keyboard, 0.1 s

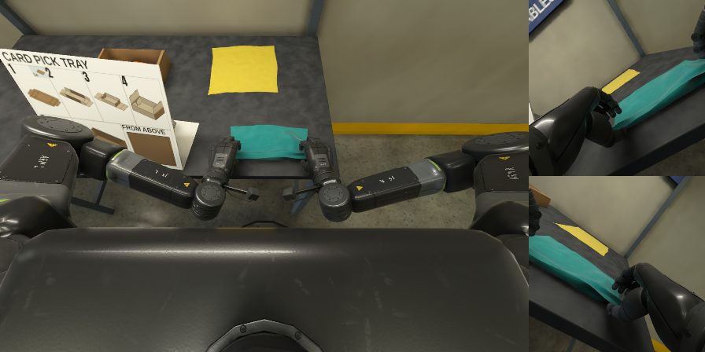R 126 540 301, -9 86 51, -3 -51 86, 28, tips 15 25 124, 21 68 125, 4 69 125, -13 68 121, -28 71 109. L -90 541 303, 10 86 50, -5 51 -86, 28, tips 15 -25 124, 21 -68 125, 4 -69 125, -13 -69 122, -28 -70 109. Base. Head 0 66. Camera 573, 0 92 39, 100 0 0

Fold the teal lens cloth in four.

R> r6 s3 k3 x4 thumb 0 -2 1 middle 0 -1 0 ring 0 3 0 little 0 3 0 L> r5 s2 k2 x5 thumb -1 3 1 index 0 -1 1 middle 0 0 1 ring 0 -4 0 little 0 -4 0
